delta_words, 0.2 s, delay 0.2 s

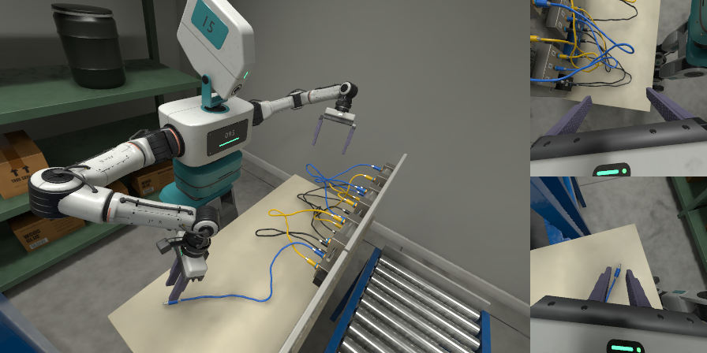R -166 687 358, -33 93 -17, -46 0 89, 34. L 365 509 974, -15 91 -38, -93 0 38, 128. Base. Camera 764, 8 59 80, 99 -14 0

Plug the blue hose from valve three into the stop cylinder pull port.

R right 3 down 51 near 1 tipnear 2 tipleft 4 L right 0 B500500500
